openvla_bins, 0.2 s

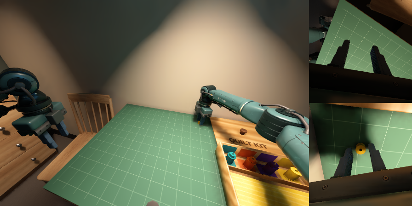R 292 115 662, 1 86 51, 6 51 -86, 33. L -340 126 366, 0 86 51, -3 -51 86, 44. Base. Head -1 31. Camera 1262, 0 -86 -52

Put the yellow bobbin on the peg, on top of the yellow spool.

128 132 130 128 128 128 77 128 128 128 128 128 128 103 128 128 128 128 128
